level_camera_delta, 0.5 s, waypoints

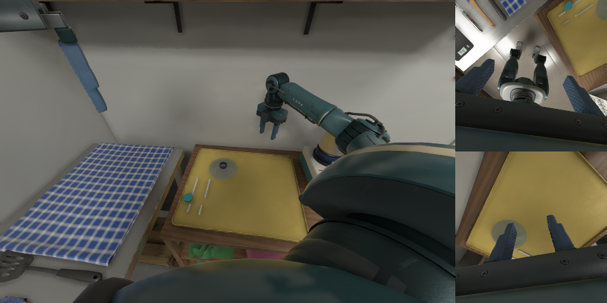R 169 413 573, 0 100 -1, 65 0 -76, 49. L -211 90 161, 0 100 0, 82 0 57, 110. Base. Head -35 42. Camera 1427, 0 67 74, 100 0 0

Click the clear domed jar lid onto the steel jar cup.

R350570502500430501500 L500500500 B500500500
